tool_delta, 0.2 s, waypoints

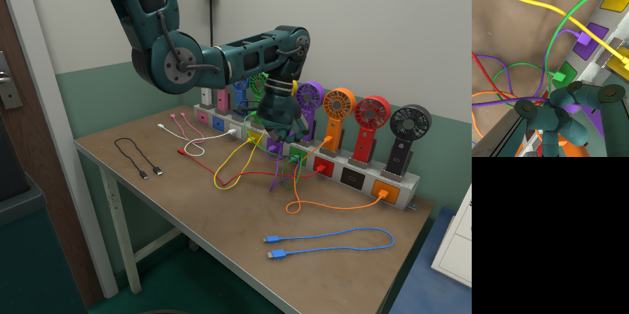R 128 342 660, 27 91 32, 63 -42 66, 15, tips 0 29 107, 8 4 136, -8 5 135. Base. Camera 439, 1 50 86, 100 -1 0

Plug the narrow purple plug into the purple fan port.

R501509508504500499486t500500500i487492488m511494490 B500500500
